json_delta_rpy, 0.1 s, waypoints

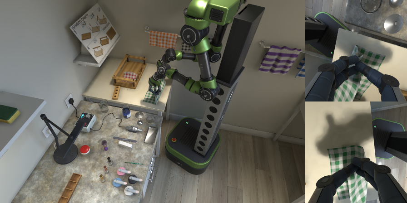R 381 52 116, -6 -2 -100, -95 -30 7, 0, tips 0 -5 146, 12 0 147, -12 6 147. L 308 252 121, -5 -2 -100, 83 55 -6, 0, tips 0 7 144, 12 -4 146, -12 -3 146. Base. Camera -340 1166 1219, 41 -55 -73, -80 -60 0

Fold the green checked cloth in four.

{"right": {"position": {"x": 21.3, "y": 5.5, "z": -20.3}, "rotation": {"roll": -1.2, "pitch": 2.9, "yaw": 0.0}, "thumb": {"thumb_x": 0.0, "thumb_y": 13.9, "thumb_z": -7.2}, "index": {"index_x": 0.0, "index_y": -10.5, "index_z": -5.3}, "middle": {"middle_x": 0.0, "middle_y": -12.2, "middle_z": -4.6}}, "left": {"position": {"x": 27.6, "y": 10.8, "z": -16.2}, "rotation": {"roll": -1.1, "pitch": 2.6, "yaw": 0.0}, "thumb": {"thumb_x": 0.0, "thumb_y": -9.4, "thumb_z": -4.2}, "index": {"index_x": 0.0, "index_y": 7.9, "index_z": -4.3}, "middle": {"middle_x": 0.0, "middle_y": 8.7, "middle_z": -4.1}}, "base": {"forward": -0.1, "left": 0.0, "turn_left": 0.0}}
